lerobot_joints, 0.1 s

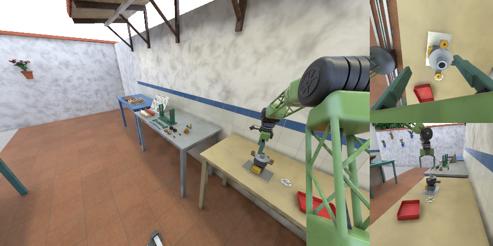R joints -15 36 90 0 54 99, 877 213 217, 0 0 -100, 100 9 0, 104. Torso joints 587. Base. Camera 15 248 740, 74 51 -43, 57 -82 0
{"j1.pos": -14.5, "j2.pos": 36.5, "j3.pos": 89.9, "j4.pos": 0.0, "j5.pos": 53.7, "j6.pos": 99.3, "grip.pos": 100, "t1.pos": 587.4, "forward.pos": 0.0, "left.pos": 0.0, "turn_left.pos": 0.0}

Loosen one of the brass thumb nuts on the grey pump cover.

{"j1.pos": -12.3, "j2.pos": 37.0, "j3.pos": 91.2, "j4.pos": 0.0, "j5.pos": 51.9, "j6.pos": 110.0, "grip.pos": 62, "t1.pos": 587.3, "forward.pos": -0.1, "left.pos": 0.0, "turn_left.pos": 0.0}
